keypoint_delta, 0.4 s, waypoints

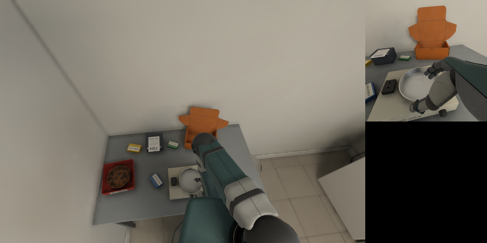R 66 973 249, -64 72 26, 38 0 92, 76, tips 15 1 124, 21 92 126, 4 92 126. Base. Camera 1878, 0 80 59, 100 0 0

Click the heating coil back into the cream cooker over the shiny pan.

R624489537536536541606535504t500499500i500501500m500501500 B500500500
